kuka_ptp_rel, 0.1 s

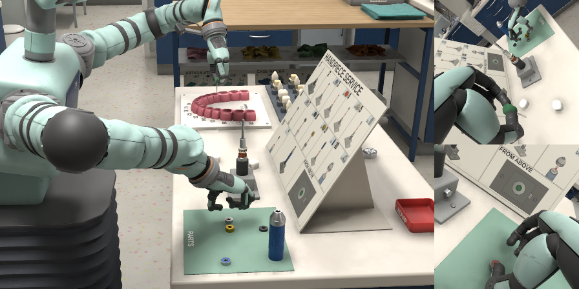R joints 99 91 -102 135 -146 50 -100, 458 -224 26, 1 25 -97, 100 0 1, 18, tips 14 18 91, 14 60 91, 5 36 62. L joints 85 71 -46 113 132 -84 18, 455 128 185, 0 0 -100, -34 94 0, 4, tips 15 -27 90, 16 -48 92, 5 -38 54. Torso joints 209. Base. Camera 367 -1280 642, 6 91 -40, 100 -6 0

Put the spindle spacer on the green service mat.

R: PTP_REL {A1 2.32, A2 -2.29, A3 1.28, A4 -0.76, A5 2.04, A6 2.97, A7 -0.86}
R: GRIP(14.5)
L: PTP_REL {A1 -0.04, A2 -0.02, A3 0.00, A4 -0.09, A5 0.01, A6 -0.01, A7 -0.08}
L: GRIP(0.0)
